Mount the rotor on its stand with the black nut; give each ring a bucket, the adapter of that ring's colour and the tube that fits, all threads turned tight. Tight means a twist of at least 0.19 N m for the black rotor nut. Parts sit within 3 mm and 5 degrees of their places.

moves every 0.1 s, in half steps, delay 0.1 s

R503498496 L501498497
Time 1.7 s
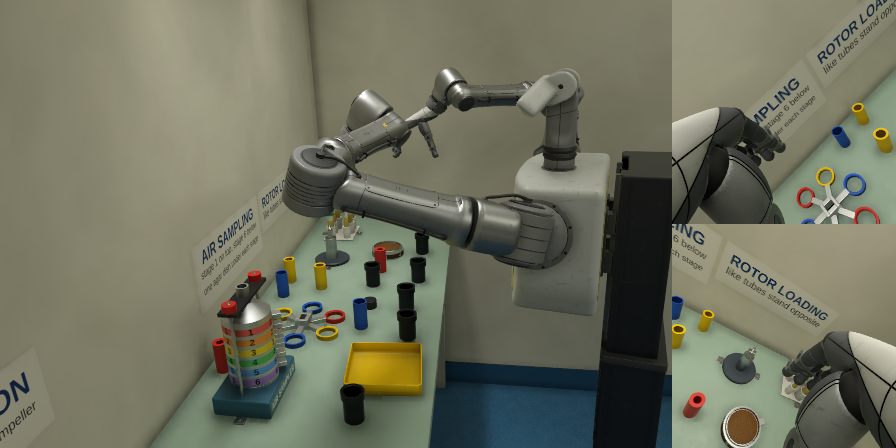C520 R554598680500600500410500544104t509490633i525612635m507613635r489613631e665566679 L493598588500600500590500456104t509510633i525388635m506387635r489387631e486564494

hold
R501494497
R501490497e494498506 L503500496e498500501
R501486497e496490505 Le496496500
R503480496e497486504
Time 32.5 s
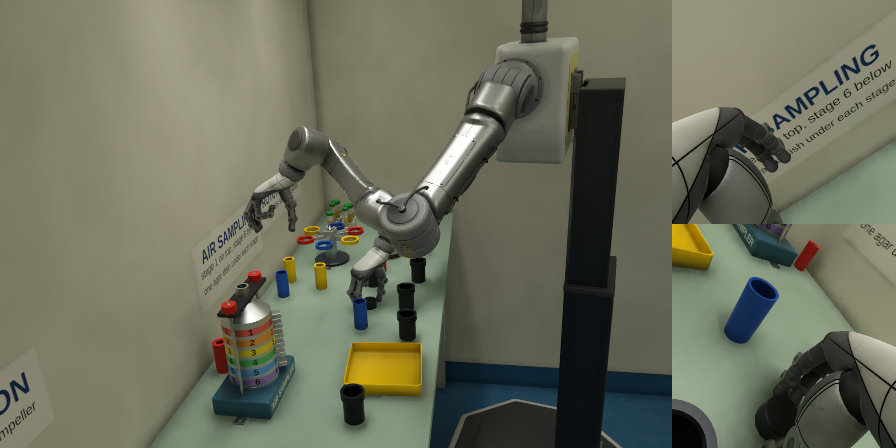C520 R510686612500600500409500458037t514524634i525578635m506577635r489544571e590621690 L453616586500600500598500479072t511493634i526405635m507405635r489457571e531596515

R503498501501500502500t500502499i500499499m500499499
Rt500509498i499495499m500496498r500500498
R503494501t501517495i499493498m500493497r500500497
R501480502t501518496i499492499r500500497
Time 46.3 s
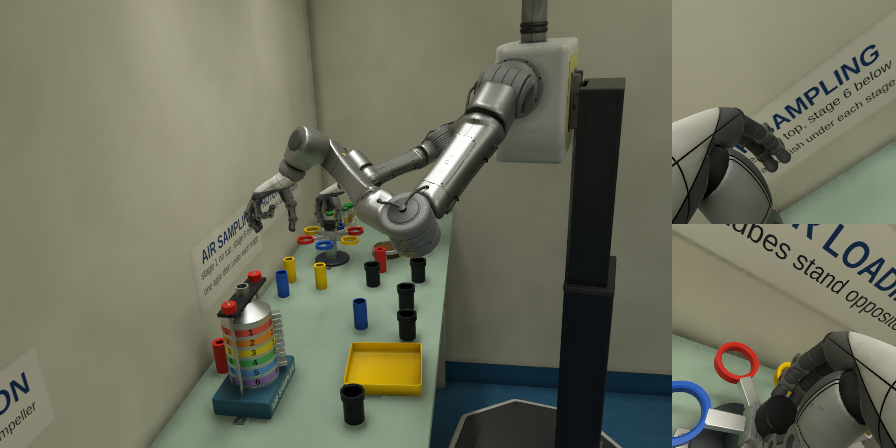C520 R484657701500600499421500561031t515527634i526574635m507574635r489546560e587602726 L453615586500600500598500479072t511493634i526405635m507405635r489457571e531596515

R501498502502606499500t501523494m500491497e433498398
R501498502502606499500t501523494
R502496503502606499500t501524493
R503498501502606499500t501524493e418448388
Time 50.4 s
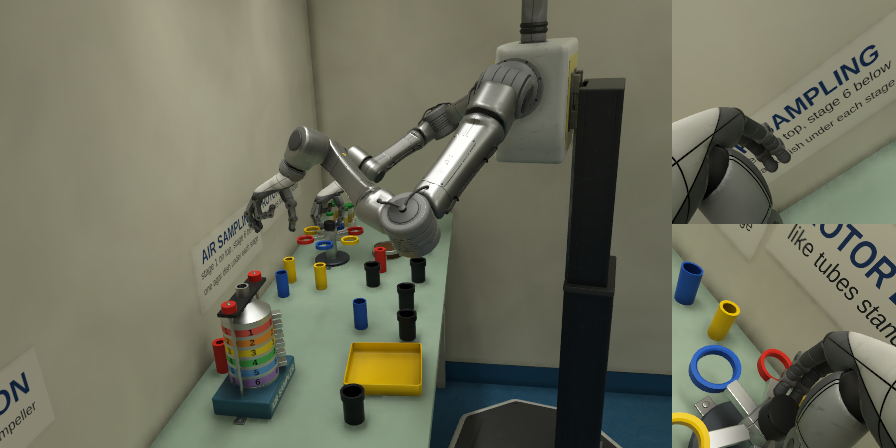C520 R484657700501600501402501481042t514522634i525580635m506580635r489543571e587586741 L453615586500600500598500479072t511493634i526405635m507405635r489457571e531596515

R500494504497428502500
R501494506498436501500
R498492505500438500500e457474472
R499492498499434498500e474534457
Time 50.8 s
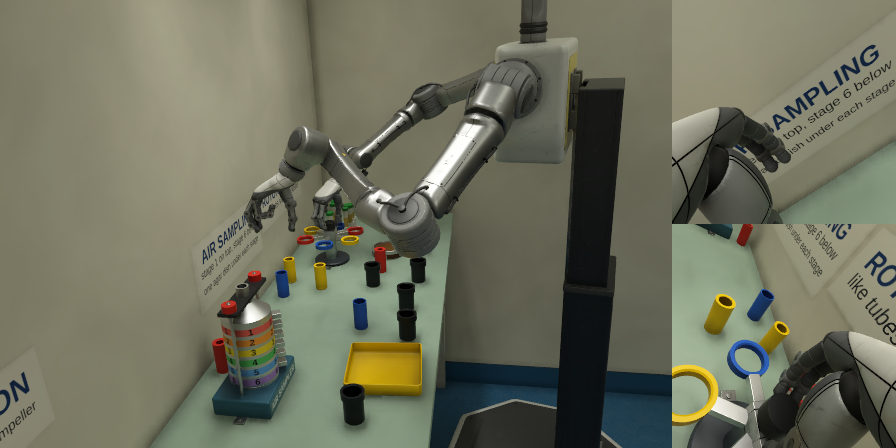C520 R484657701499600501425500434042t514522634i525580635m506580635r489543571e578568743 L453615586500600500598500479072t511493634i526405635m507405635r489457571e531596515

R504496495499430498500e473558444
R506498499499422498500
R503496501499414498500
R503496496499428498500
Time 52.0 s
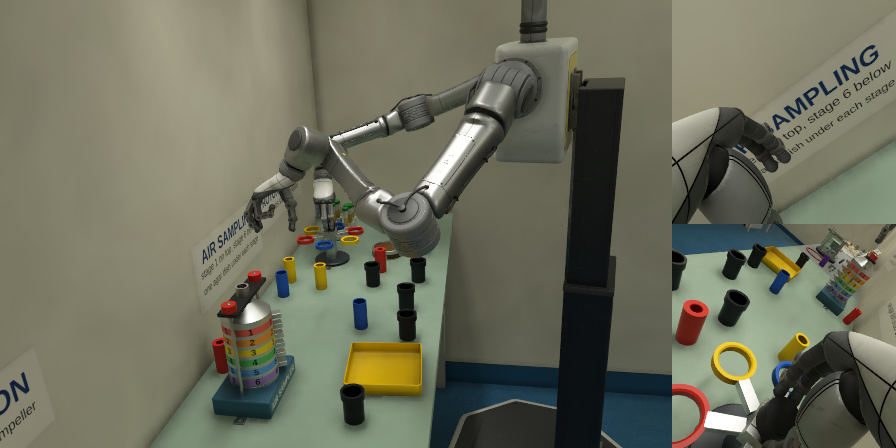C520 R483657701500600500492500400041t514523634i525579635m506579635r489543571e563574721 L453616586500600500598500479072t511493634i526405635m507405635r489457571e531596515

R505496502t501504500i500496500m500496500
Rt500499500i500496500m500496500
Rm500496500
Rt501513497i500495499m500495498r500500499
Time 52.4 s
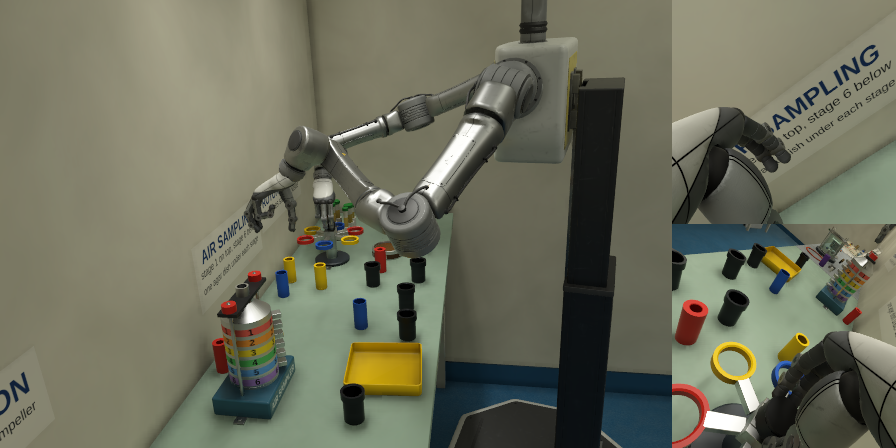C520 R483657701500600500492500400034t514525634i525575635m506575635r489543571e563574721 L453615586500600500598500479072t511493634i526405635m507405635r489457571e531596515

Rt503527492i499489497m500489495r500500497
R505496502500506500500t504537487i498484495m500484493
R505496502500536500500t503534488i498483495r500500497
R505496502501570502500t503534488i498482495m499484494r500500497e561502587
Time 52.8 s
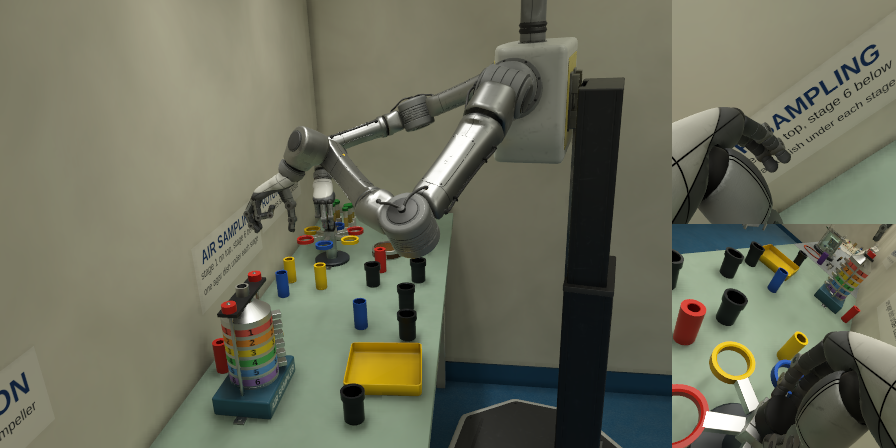C520 R483657701500600500488500401030t515528634i526574635m507573634r489543568e563574722 L453616586500600500598500479072t511493634i526405635m507405635r489457571e531596515

R506496503501584502500t503532488i497483495r500500497
R506496503499580503500t503530490i497485496m499486495r500500497
R505498502498576501500t502524493i498487497m500488496r500501497
R506498499498574501500t501521494i499489497m501490497r500501497e541514532
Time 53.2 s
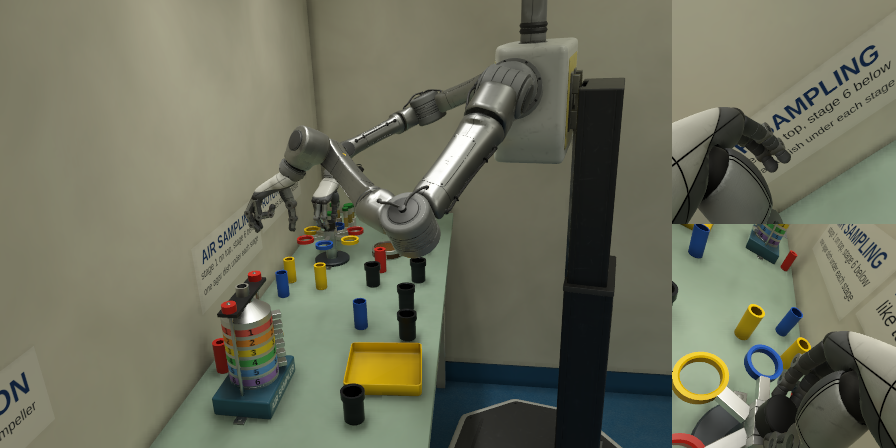C520 R483657701501600501437501422029t515529634i526575635m506573635r489543565e575573739 L453615586500600500598500479072t511493634i526405635m507405635r489457571e531596515

R506498499499574503500t501519495i499490498m501491497r500501497
R505498497499578503500t501517496m500492498r500501498
R505498497499588503500t500515496r500501498
R505498497499600503500t500515496r500501499
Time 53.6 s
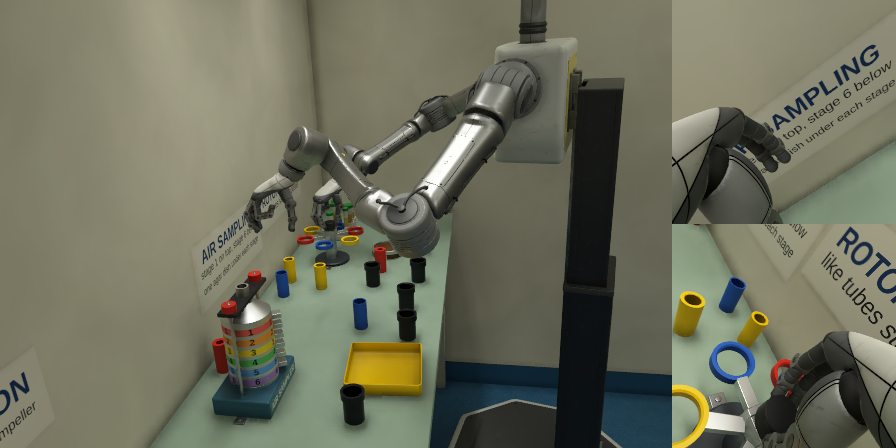C520 R483657701501600500406501467030t515528634i526575636m507574635r489545561e584579743 L453616586500600500598500479072t511493634i526405635m507405635r489457571e531596515

R503498498501606502500t500514496i498491497m500492497r500502499
R502498499501606502500t500514496
R502498499503606501500t500515496
R502498499503606501500t501519495i498490498m500491497
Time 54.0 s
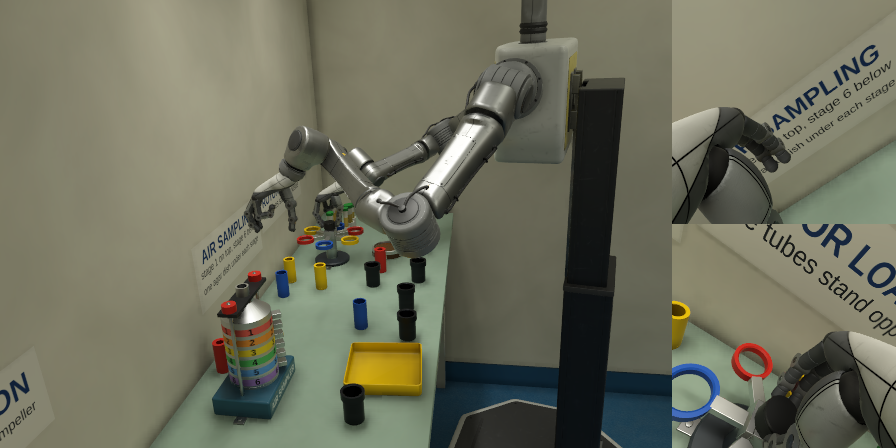C520 R484657701500600499408500539030t515527634i526574635m506573635r489547560e589598732 L453615586500600500598500479072t511493634i526405635m507405635r489457571e531596515

R503498501503606501500t502524493i498487497m500489496e447528394
R503498501503606501500t502526492m500489496e436504398
R503498501502606499500t502527492i498486496m500488496
R503496501502606499500t502526492i498487496m500489496e423478387
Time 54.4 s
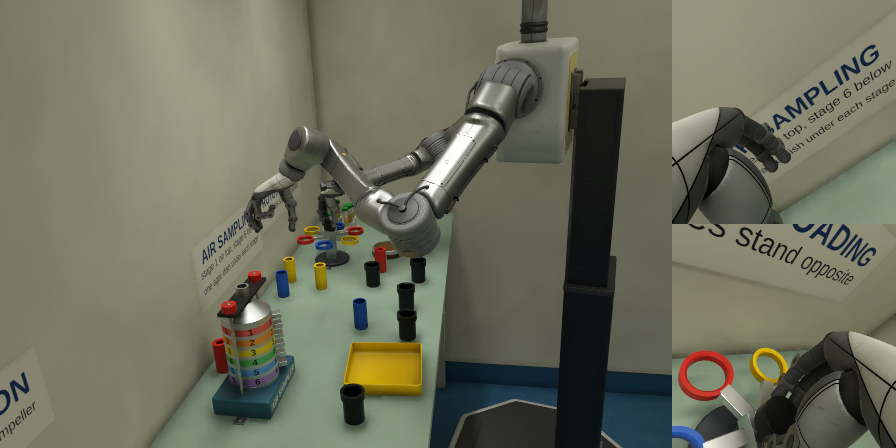C520 R484657701499600499459500591030t515527634i526574635m507573635r489547560e580605713 L453615586500600500598500479072t511493634i526405635m507405635r489457571e531595515

R503496501502606499500t502525493i498488497m500490497
R503498501503598498500t501524493i499489497m500491497e419438401
R503496501503560498500t501523493
R504496503502524499500t501521494i499490497m500492497
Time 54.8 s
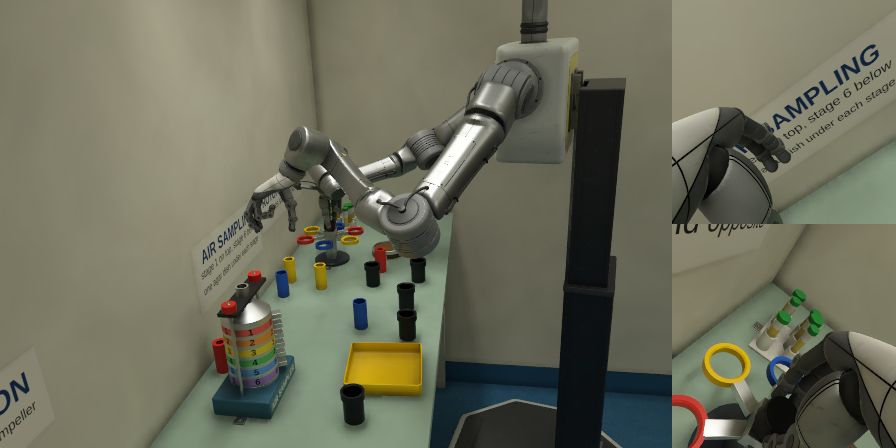C520 R484657701499600500527500596030t515527634i526573635m507573635r489547560e566599693 L453616586500600500598500479072t511493634i526405635m507405635r489457571e531596515

Rt501520495
Rt501520495i498491498m500492498
R504498503500500500500t501520495m500493498
Rt501520495
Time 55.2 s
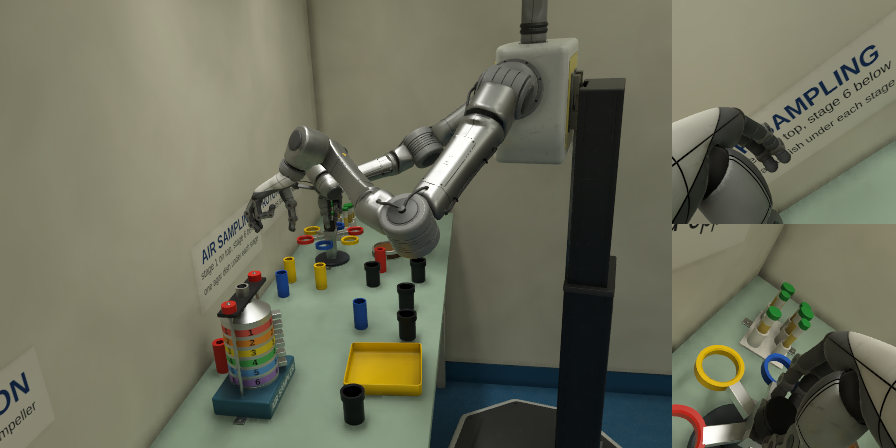C520 R484657701499600500531500595030t515527634i526573635m507572635r489547560e564596690 L453615586500600500598500479072t511493634i526405635m507405635r489457571e530596515

Rt501520495
Rt501520495
Rt501516496i499492498m500494498
Rt500506499i500497499m500498499
Rt500499500i500501500m500501500
hold
R504498500i500501500m500501500
R504498500t500500499i500501500m500501500
Rt500498500i500503500m500503500
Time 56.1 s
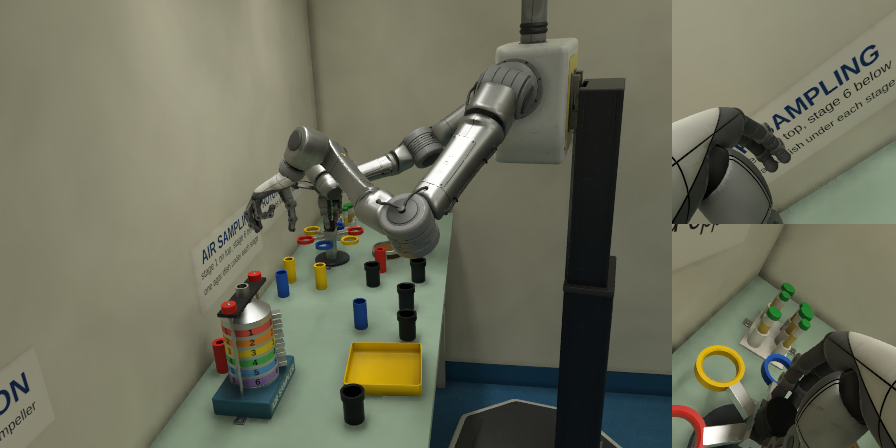C520 R483657701499600500531500595034t514525634i526575635m507574635r489547560e564596690 L453616586500600500598500479072t511493634i526405635m507405635r489457571e530596515

Rt499495500i500505500m500507500r500499503
Rm500506500r500499505
Rt500498500m500503500r500499506
R504498500500496500500r500499506
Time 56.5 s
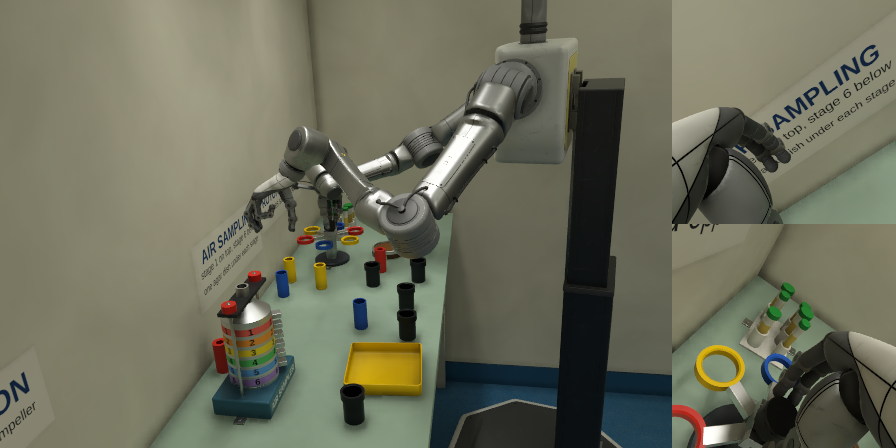C520 R483657701499600500531500595044t514520634i526580635m507581635r489546564e564596690 L453615586500600500598500479072t511493634i526405635m507405635r489457571e530596515

R503498501500462500500t500501500r500499505
R502496503502422499500r500498504
R505498504502400499500e561532604
R505498502500396500500r500499502
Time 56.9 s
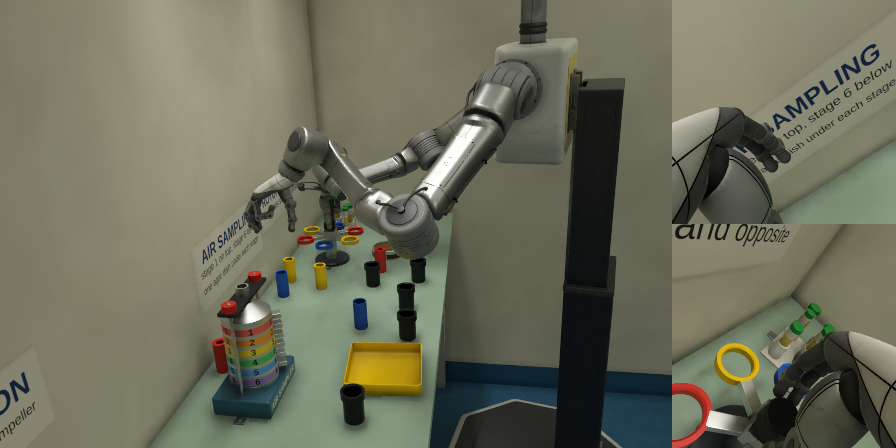C520 R483657701500600501496499600043t514521634i526580635m507580635r489544570e569600698 L453616586500600500598500479072t511493634i526405635m507405635r489457571e531596515

R505500502498396501500e557500610
R504498500498394501500
R504498500497394499500
R503498501497394499500e540460592
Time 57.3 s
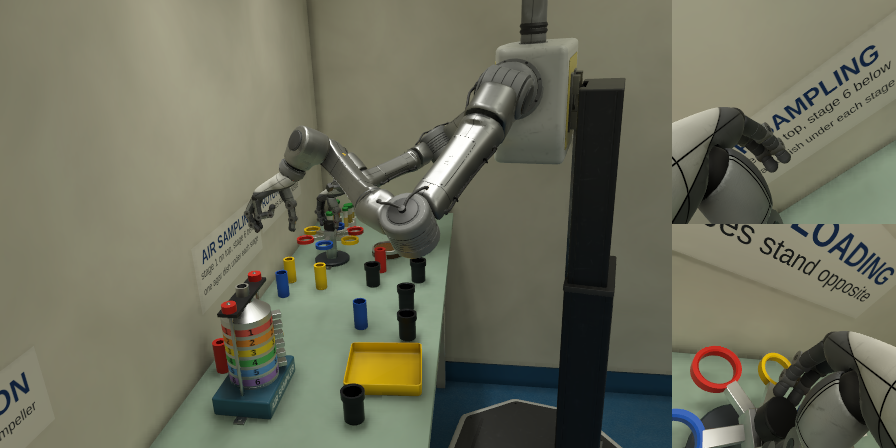C520 R483657701500600501429499570043t514521634i526580635m507580635r489544571e581602720 L453615586500600500598500479072t511493634i526405635m507405635r489457571e531596515

R503498501498394501500
R504496503498394501500e515432576
R504498503497394499500
R502496503497396499500
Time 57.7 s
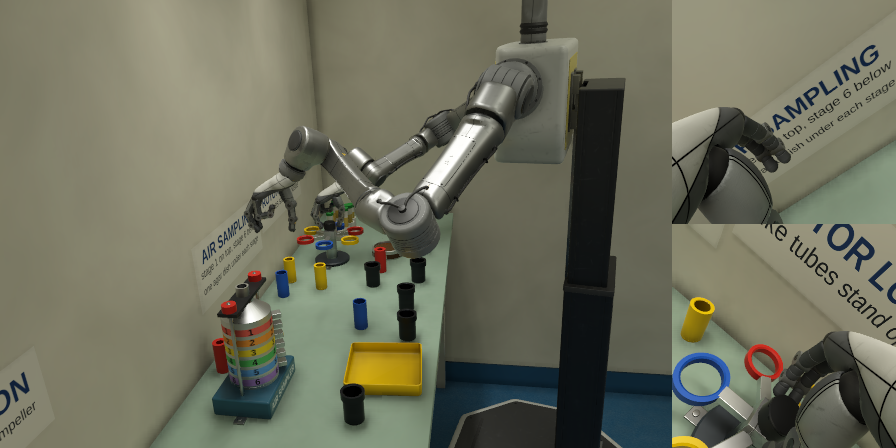C520 R484657700500600501400500503043t514521634i526580635m507580635r489544572e587592737 L453615586500600500598500479072t511493634i526405635m507405635r489457571e531596515

R501494502496410500500
R499492503497426502500
R500492504498436501500
R500494504500436500500
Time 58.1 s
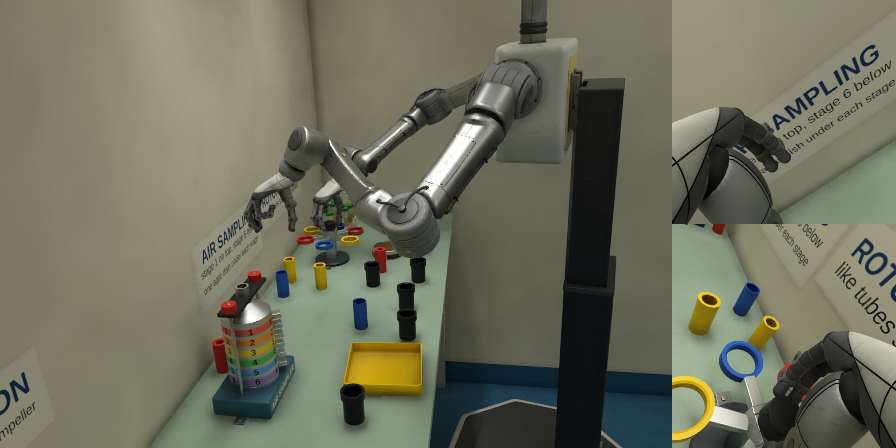C520 R484658701500600501417500445043t514521634i526580635m507580635r489544572e581573744 L453616586500600500598500479072t511493634i526405635m507405635r489457571e531596515

R500492500500434500500e469522462
R503494496499430498500e478558448
R504498500498424497500
R503498501499416498500
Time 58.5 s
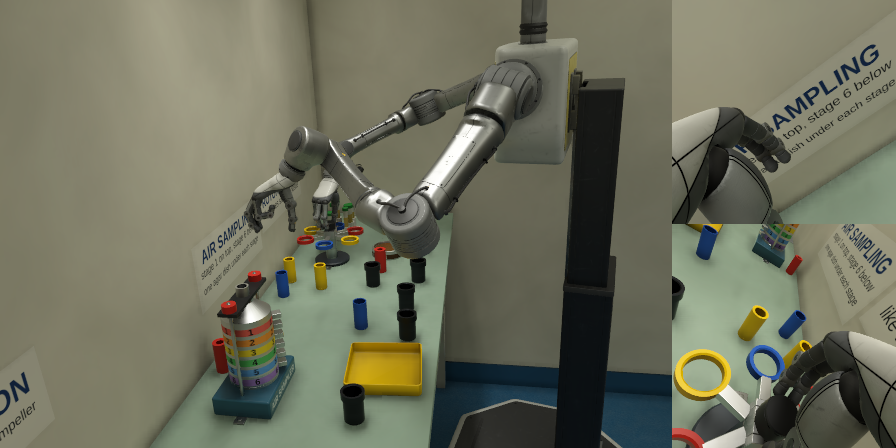C520 R483657701499600501451501413043t514521634i526580635m507580635r489544572e575573738 L453615586500600500598500479072t511493634i526405635m507405635r489457571e531596515

R503496496499424498500
R506494494499456498500
R507494496
hold
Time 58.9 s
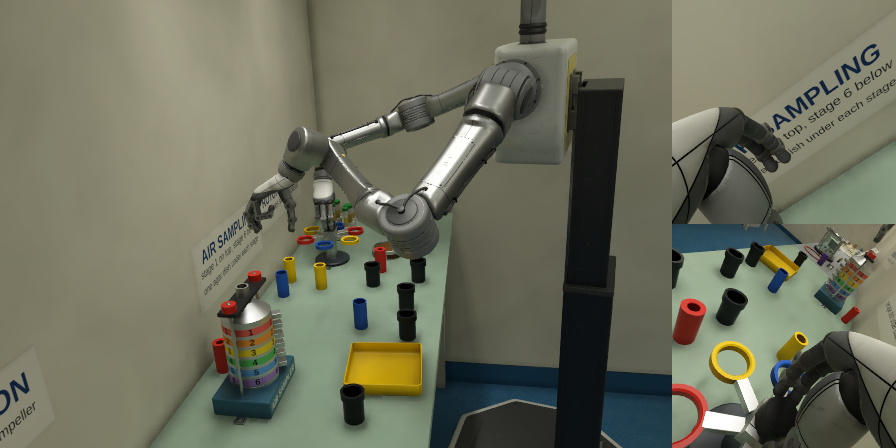C520 R483657701500600500491500400043t514521634i526580635m507580635r489544572e564575723 L453616586500600500598500479072t511493634i526405635m507405635r489457571e531596515

R505496502500500500500
hold
hold
Rt501503500i500497500m500497500
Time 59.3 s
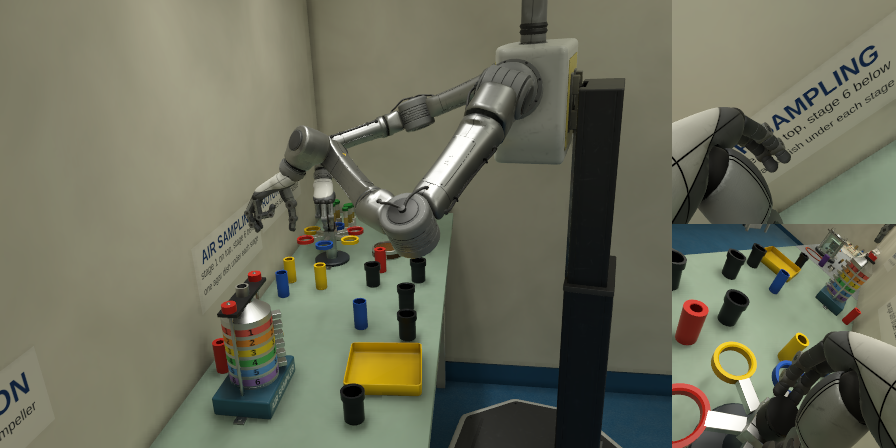C520 R483657701500600500492500400043t514521634i526580635m507580635r489544572e563575722 L453615586500600500598500479072t511493634i526405635m507405635r489457571e531596515

Rt501505500i500495500m500495500
Rt501505500m500495500
Rt501505500i500495500m500495500
Ri499498500m500499500
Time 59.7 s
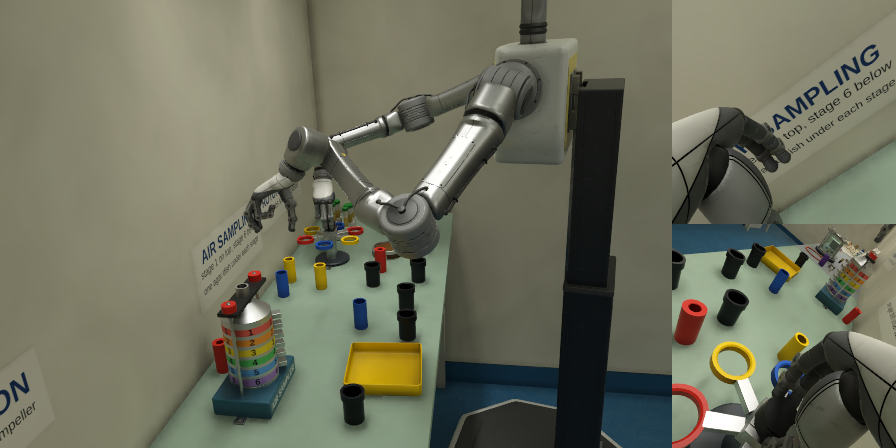C520 R483657701500600500491500400035t514525634i526576635m507576635r489544572e563575722 L453615586500600500598500479072t511493634i526405635m507405635r489457571e531596515

Rt501517496i499492498m500492497r500500498
Rt503530490i498485496m500486494r500500497
Rt503533488i498483495m500485494r500500497
R505496502500514500500t503533488i498482495m499484494r500500497
R505496502500546500500t503531489r500500497
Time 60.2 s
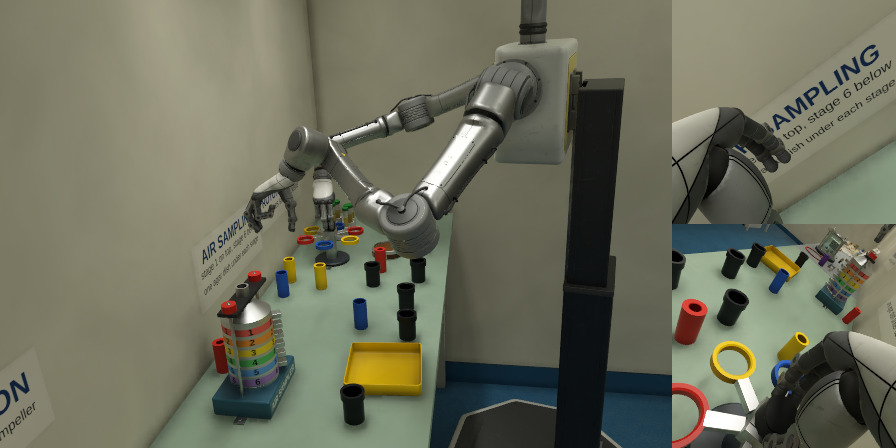C520 R483657701500600500491500400031t515528634i526575635m507574635r489544569e563575722 L453616586500600500598500479072t511493634i526405635m507405635r489457571e531596515

R505498502501574502500t503529490i497483496m499485495r500500497e564500586
R507498501501582502500t502527491i497484496m500488496r500500497
R507498501499580503500t502524493i497487497m501490497r500501497
R507498501498578501500t501520494i498488497m501491497r500501497
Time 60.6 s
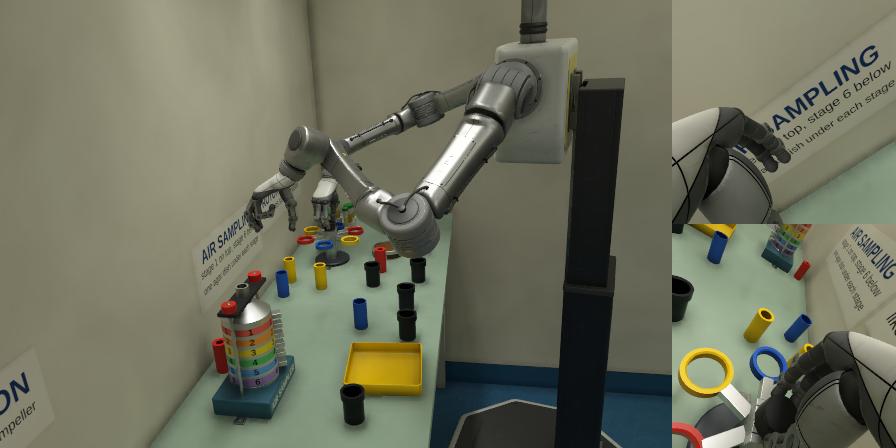C520 R483657701500600501445501417030t515528634i527575636m506573635r489544565e573574736 L453615586500600500598500479072t511493634i526405635m507405635r489457571e531596515

R506498499498576501500t501517495i498489497m501492497r500501497e543524528
R507498496498574501500t500515496i498490498m500493498
R507498496499580503500t500515496r500501498
R507498496499592503500t501519495i498488497m500491497
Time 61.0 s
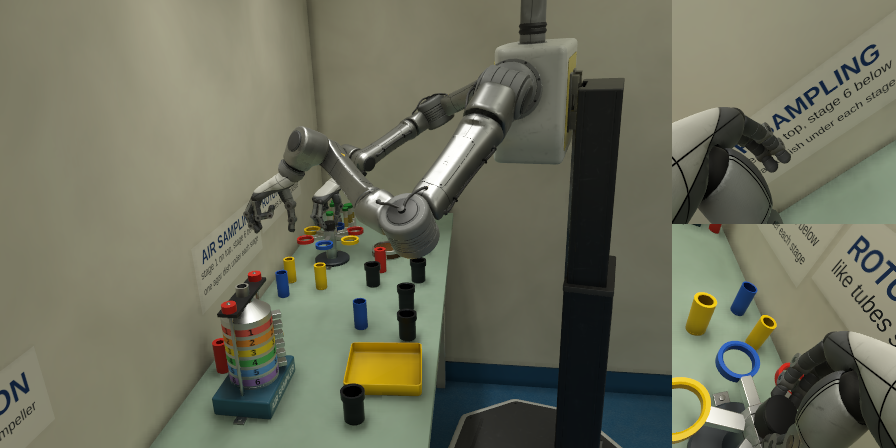C520 R483657701501600500410501457031t515527634i526575636m506574635r489545561e583577743 L453616586500600500598500479072t511493634i526405635m507405635r489457571e531596515

R505498497501602502500t501520494r500502499
R503498498501606502500t501521494i498487497
R503498496501606502500t501520494
R503498496503606501500t501521494
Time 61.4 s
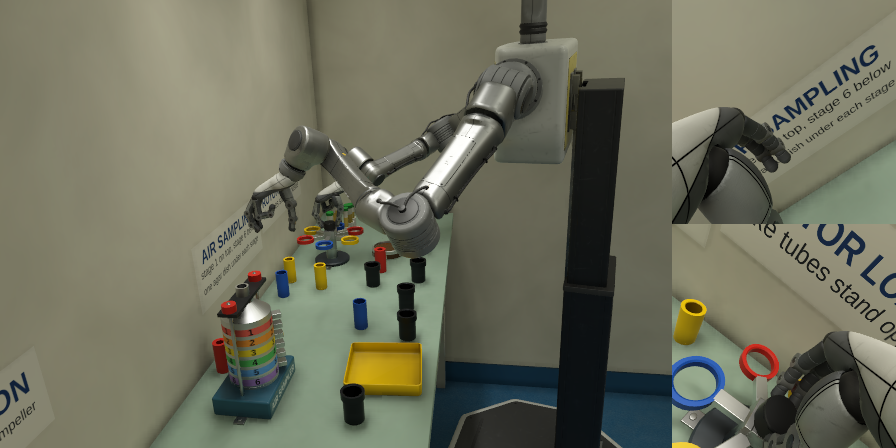C520 R484657701500600499404500526031t515528634i527575636m506574635r489547560e589596735 L453615586500600500598500479072t511493634i526405635m507405635r489457571e531596515

R501498497503606501500t501520494e453538400
R502498499503606501500t501521494e441518400
R502498499502606499500t501521494e433500398
R502496499502606499500t501521494
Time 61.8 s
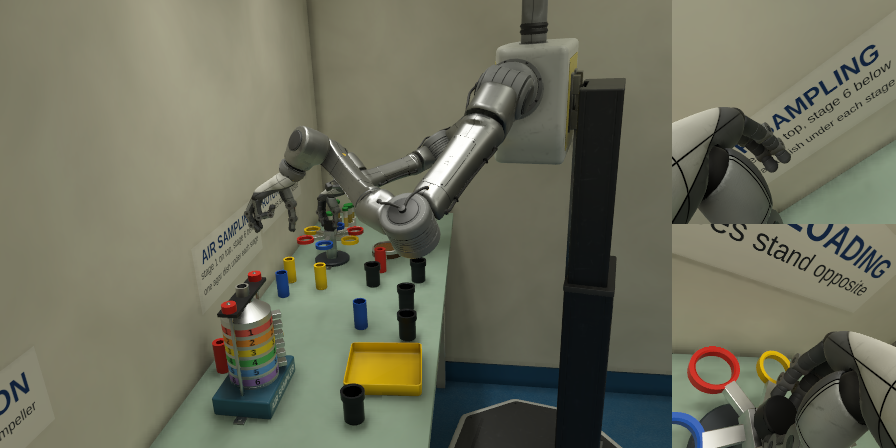C520 R484657701499600499447500585031t515527634i527574636m506573635r489547560e582605717 L453615586500600500598500479072t511493634i526405635m507405635r489457571e531596515

R500496500502606499500t501521494
R500498500502606499500t501521494i498489497m500493498e419450385
R502498499502588499500t501522494e426436413
R503496501502548499500t501522494
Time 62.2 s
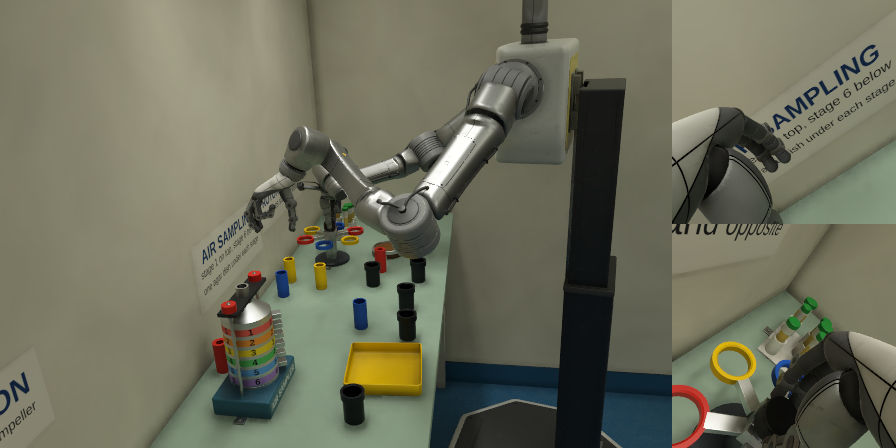C520 R484657701499600500518501598031t515527634i526574635m506573635r489547560e568601695 L453615586500600500598500479072t511493634i526405635m507405635r489457571e530596515

Rt501522494
Rt501522494m501492497
Rt501522494
R504498503t501522494
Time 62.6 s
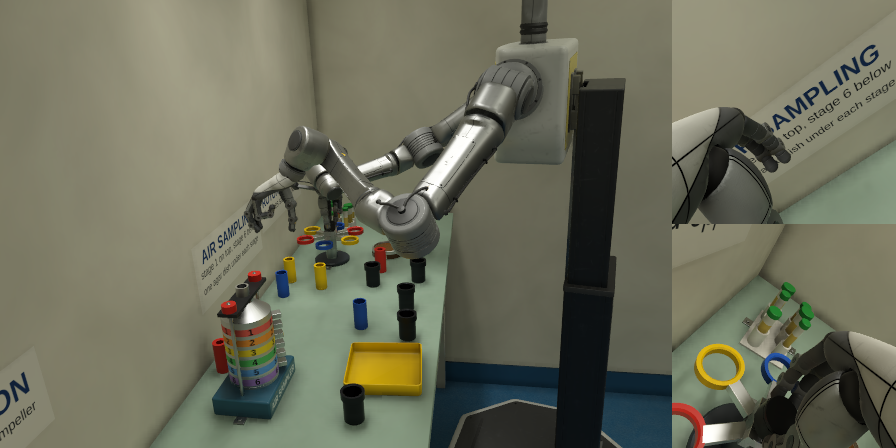C520 R484657701500600500530500595031t515527634i527574635m507573635r489547560e564596690 L453615586500600500598500479072t511493634i526405635m507405635r489457571e530596515

R503498501t501522494
Rt501522494
Rt501522494
Rt501522494
Rt501522494
Rt501522494
Rt501522494
Rt500516496i498491498m500494498
Rt500506499i499497499m500498499
Rt500499500i500501500m500501500
hold
Ri500501500m500501500
Rt500499500i500501500m500501500
Rt500498500i500503500m500503500
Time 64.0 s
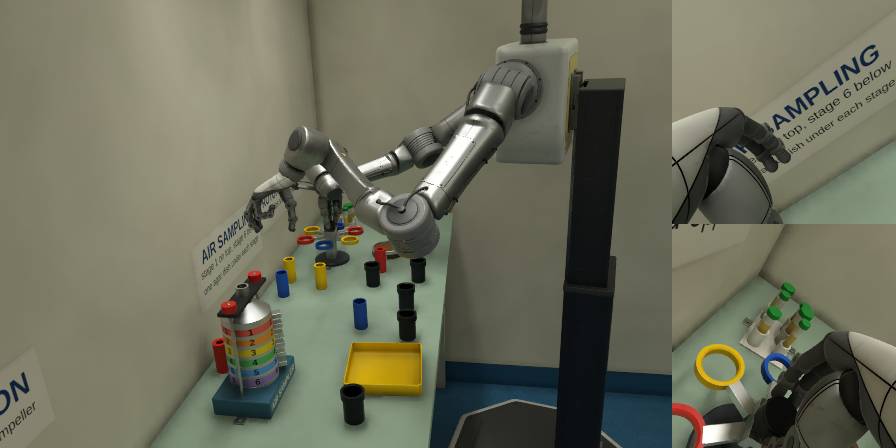C520 R484657701500600500530500595035t514525634i527576635m507575635r489547560e563596690 L453615586500600500598500479072t511493634i526405635m507405635r489457571e530596515

Rt499496500i500504500m500506500r500498503
Rm500506500r500497506
Rt500498500i499502500m500503500r500497507
R505498502500494500500r500498507
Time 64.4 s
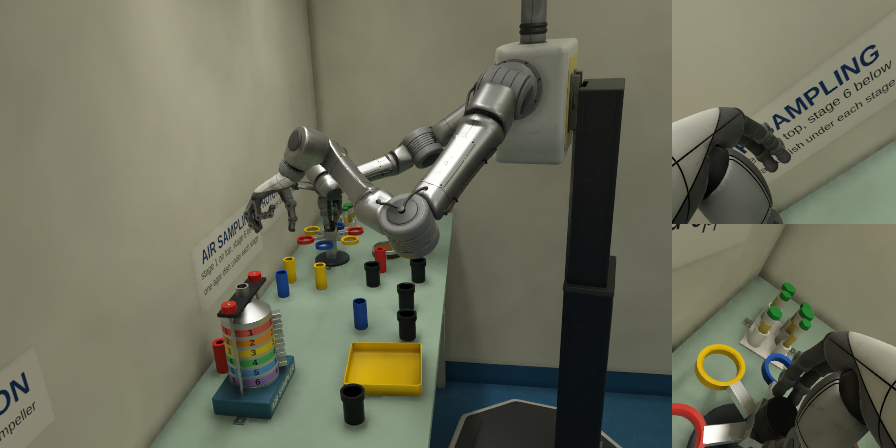C520 R483657701500600500530500595043t514521634i527580636m507581635r489544564e563596690 L453616586500600500598500479072t511493634i526405635m507405635r489457571e530596515

R504496503500460500500i499500500r500500505
R502496503500422500500
R504498503500400500500r500500502e562530605
R505500502500394500500
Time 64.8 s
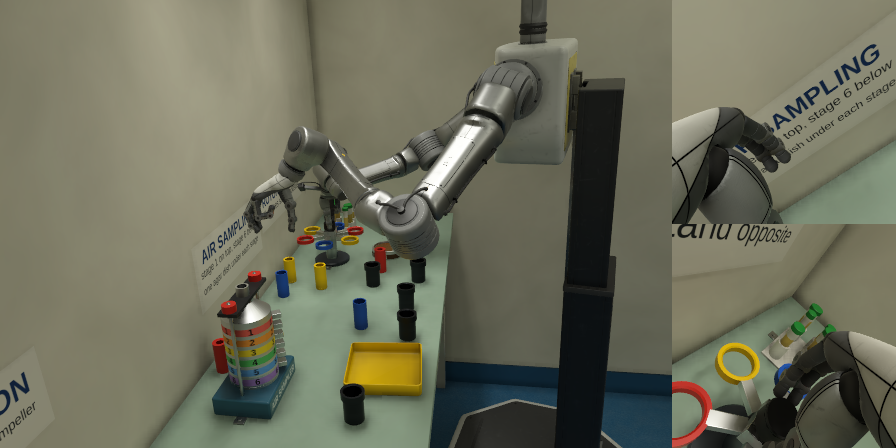C520 R483657701500600501494499600044t514521634i525580636m507581635r489544570e569601698 L453616586500600500598500479072t511493634i526405635m507405635r489457571e530596515

R505500502500394500500
R504500500498394501500e555486607
R503498501498394501500
R504498503497396499500
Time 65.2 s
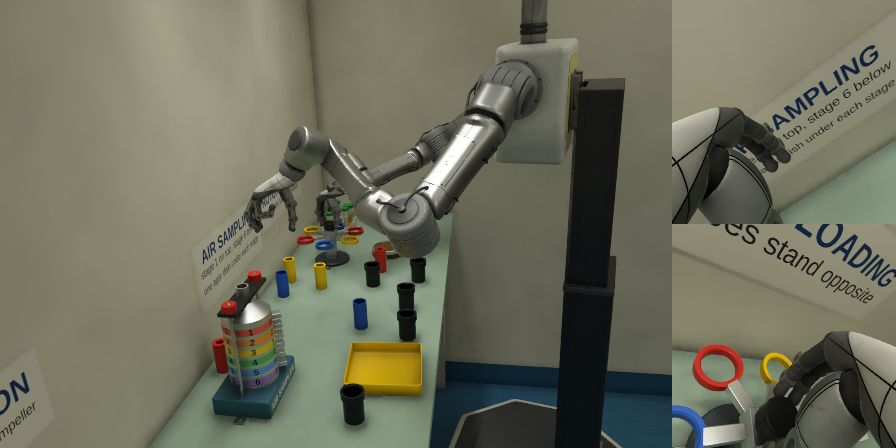C520 R484657701500600501428499569043t514521634i525580636m507581635r489543571e581602720 L453615586500600500598500479072t511493634i526405635m507405635r489457571e530596515

R504496503497396499500e529446585
R503496501497394502500
R503496501496394500500
R504496503497398499500e468396545
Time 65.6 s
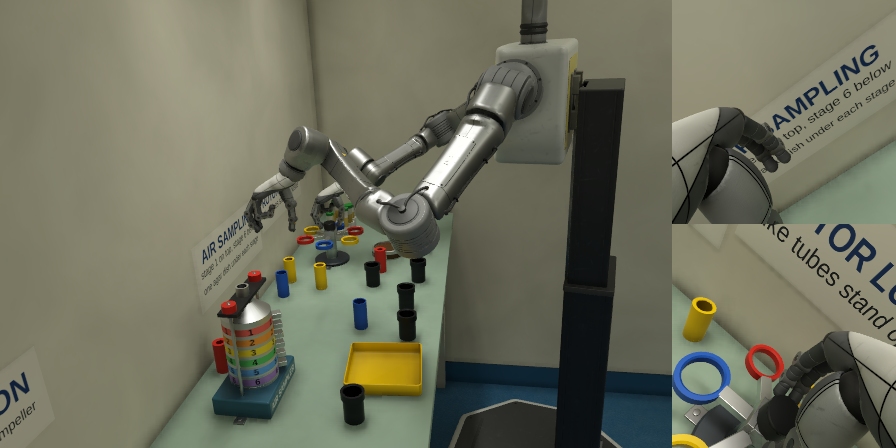C520 R484658700500600501400500501043t514521634i525580636m507581635r489543571e588592738 L453615586500600500598500479072t511493634i526405635m507405635r489457571e530596515

R502494503498412501500
R500494504497428502500
R498494505497436499500e444426486
R498492505500436500500
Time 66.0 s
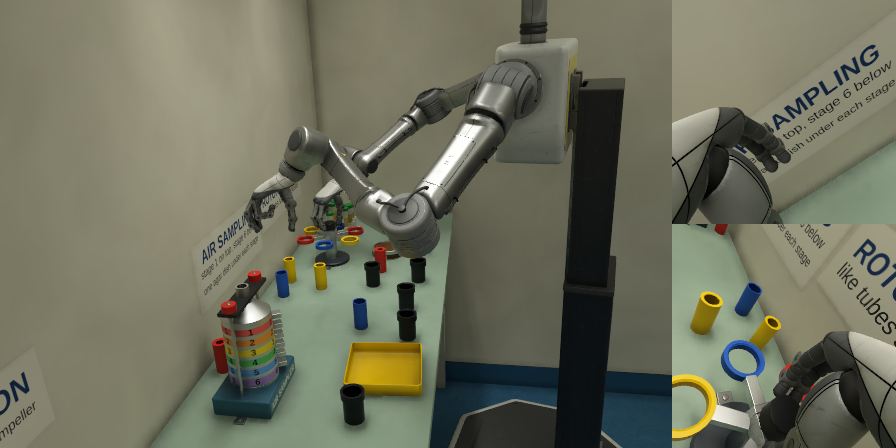C520 R484658701500600501417500444043t514521634i525580636m507581635r489543571e581572744 L453616586500600500598500479072t511493634i526405635m507405635r489457571e531596515

R500492500500432500500e473528460
R503494498499430498500e474558446
R506498499498424497500
R502498499499416498500
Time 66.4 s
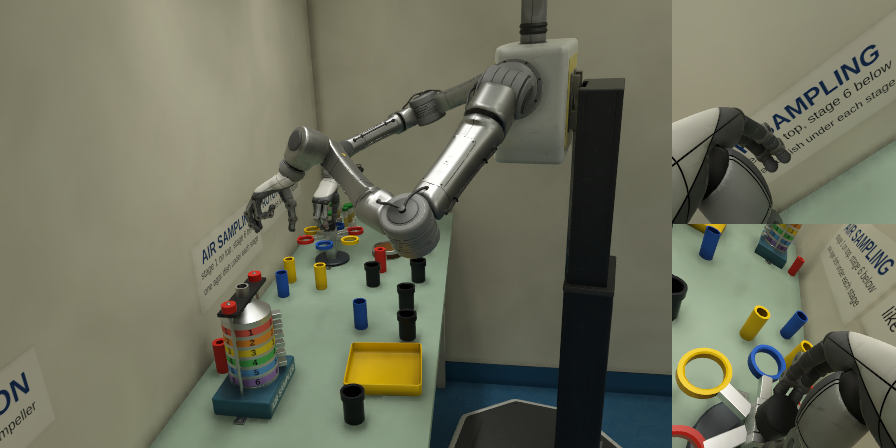C520 R483657701499600501453501412043t514521634i525580636m507581635r489543571e575573738 L453615586500600500598500479072t511493634i526405635m507405635r489457571e531596515

R503496496499426498500
R505494493499458498500
hold
R508496502
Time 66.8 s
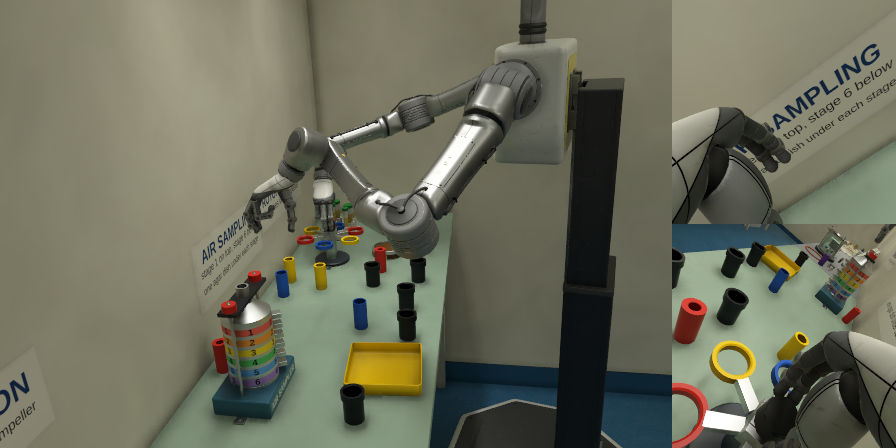C520 R483657701500600500492500400044t514521634i525580636m507581635r489543571e564575722 L453616586500600500598500479072t511493634i526405635m507405635r489457571e531596515

hold
Rt501503500i500497500m500497500
Rt501505500i500495500m500496500
Ri500495500m500496500
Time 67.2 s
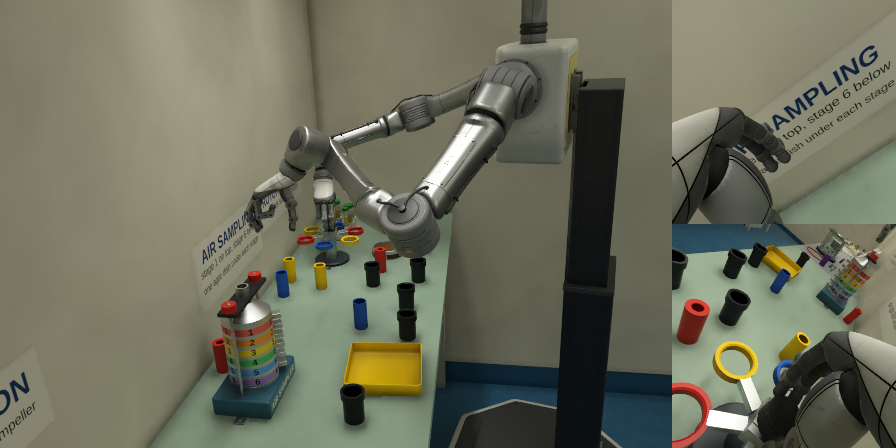C520 R484657701500600500492500400041t514522634i525579636m507579635r489543571e563575722 L453615586500600500598500479072t511493634i526405635m507405635r489457571e531596515

Rt501504500i500495500m500496500
Rt500499500i500495500m500496500
Rt500500499i500499500m500499500
Rt501513497i499494498m500496498r500500499
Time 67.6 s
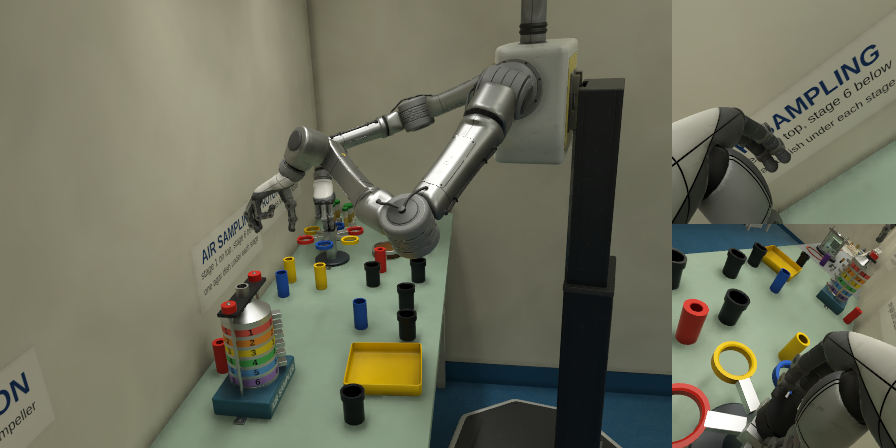C520 R483657701500600500492500400035t514524634i526575636m507575635r489543571e563575722 L453615586500600500598500479072t511493634i526405635m507405635r489457571e531596515

Rt502527493i498487496m500489496r500500497
Rt504536488i498481494m499484494
Rt503534488m499484494r500500497
R503496501500516500500t503534488i498480494m499483494r500500497
R503496501500550500500t503532488i497482494r500500497
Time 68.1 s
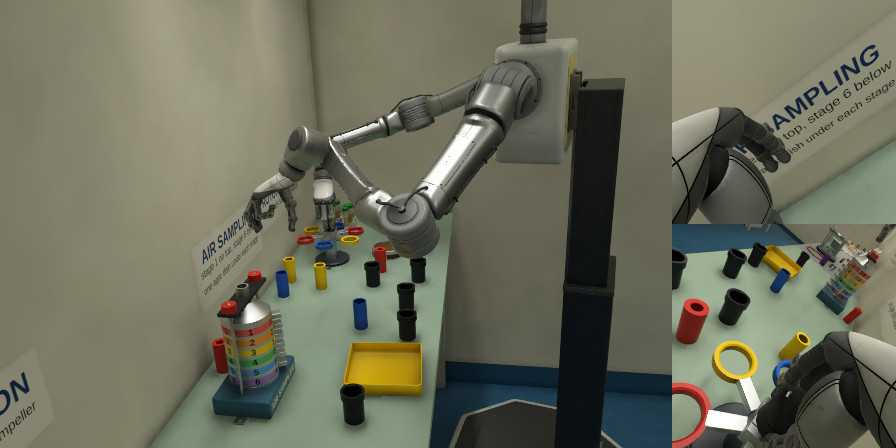C520 R483657701500600500492500400030t515528634i526574635m506574635r489543568e563575722 L453615586500600500598500479072t511493634i526405635m507405635r489457571e531596515

R504496503501578502500t503530489i497483495m500485494r500500497e563500588
R505496504499586503500t502528491i497485496m500487495r500501497
R505498504499582503500t502525492i498486496m500488496r500501497
R504498503498578501500t501521494i498487497m500489497r500501497e542498543
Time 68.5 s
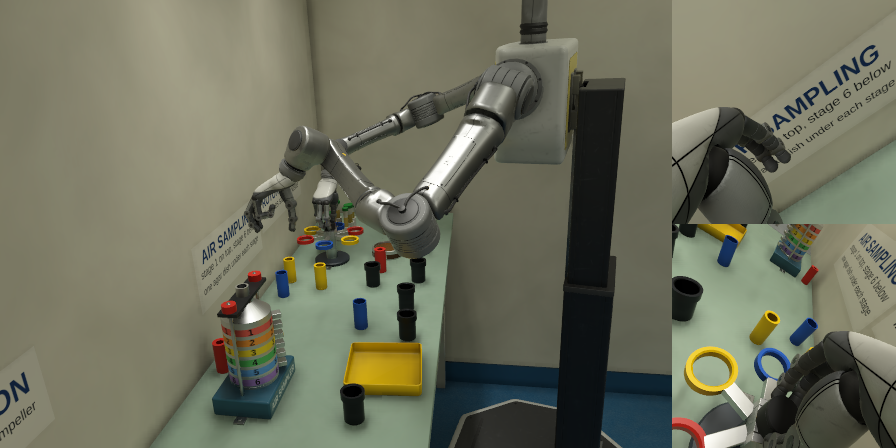C520 R483657701501600501449502414030t515528634i526574635m506574635r489544564e574574737 L453615586500600500598500479072t511493634i526405635m507405635r489457571e531596515

R504498500498578501500t501518495i498489497m500491497e546532525
R504498500497578504500t500516496r500501498
R504498500499586503500t500516496i499490497m500492497
R504498500499596503500t500518495i499489497m500491497r499502499
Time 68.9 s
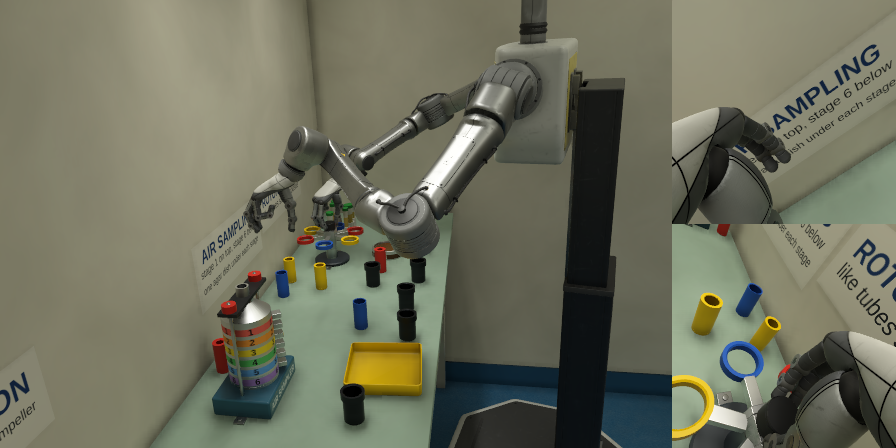C520 R483657701501600500411501454031t515527634i526574635m507575635r489545561e584579743 L453616586500600500598500479072t511493634i526405635m507405635r489457571e531596515

R503498501502604503500t501521494i498488497m500489497
R503498501502606503500t501524493i498487497m499488496
R503498501501608502500t501524493
R504498503501608502500t501524493e464548408
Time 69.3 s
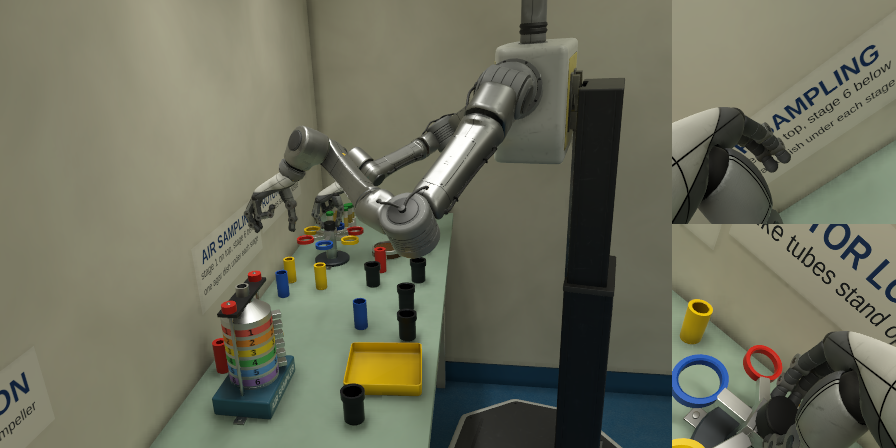C520 R483657701500600499402500522031t515527634i526574635m507574635r489547560e589598733 L453615586500600500598500479072t511493634i526405635m507405635r489457571e531596515

R504498503503606501500t501523493
R504498503502606499500t501522493m500489496e438510402
R504498503502606499500t501522494i498489497
R504498503502606499500t501521494m500490497e427482390
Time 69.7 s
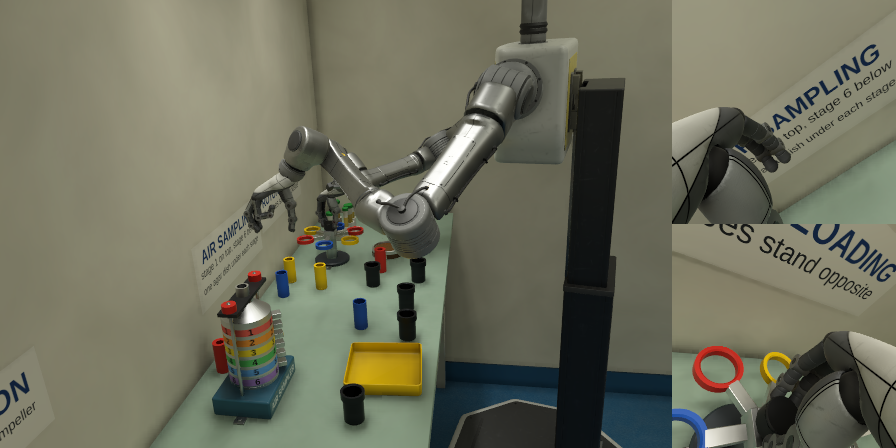C520 R483657701499600499444501583031t515527634i526573636m506574635r488547560e581605715 L453616586500600500598500479072t511493634i526405635m507405635r489457571e531596515

R504496503502606499500t501522494m500491497
R505498502502606499500t501522494i498490497e416442391
R505498502503576498500t501522494
R505496502503536498500t501522494
